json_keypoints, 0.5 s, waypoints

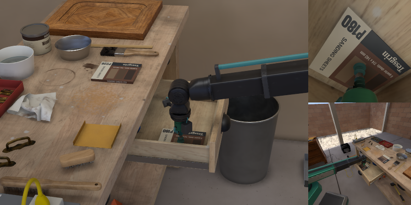R 611 -485 9, 0 0 -100, -99 -17 0, 40. Camera 1382 674 1032, -43 -73 -53, -85 53 -5
{"arm": {"points": [610.7, -485.5, 129.3, 640.7, -480.3, 9.4, 581.6, -490.3, 9.2]}}

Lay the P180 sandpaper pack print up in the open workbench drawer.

{"arm": {"points": [609.7, -488.5, 165.0, 639.8, -483.3, 45.1, 580.6, -493.2, 44.9]}}
